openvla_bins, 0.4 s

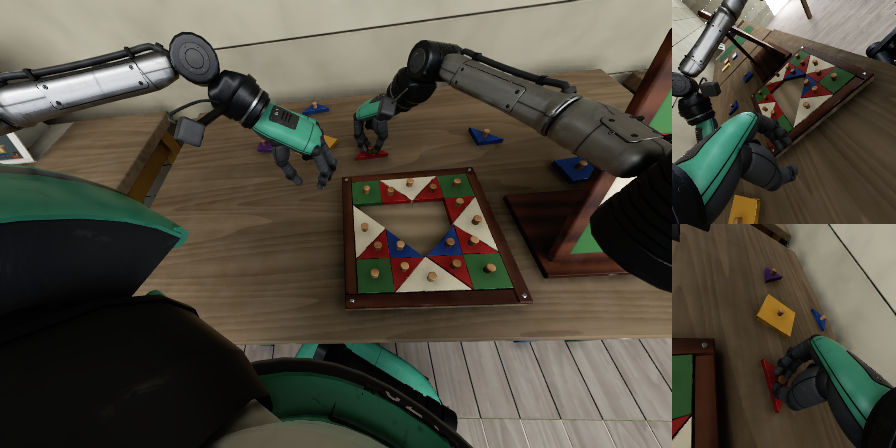R 84 -188 547, 11 52 85, -77 -50 41, 9, tips 15 33 124, 24 57 125, 6 57 125, -10 40 66, -22 39 60. L -50 -83 422, 11 52 85, -99 -4 15, 28, tips 15 -25 124, 24 -68 125, 7 -68 125, -10 -40 66, -22 -39 59. Base. Head 30 48. Camera 401, -11 -52 -85

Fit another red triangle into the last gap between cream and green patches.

126 121 108 128 131 133 17 128 128 128 128 126 128 128 128 128 128 128 128 128 128 128 128 128 128 128 128 128 75 128 128 128 128 128 128 128 128 128 128 128 128 128 128 128 128 128 128 128 128
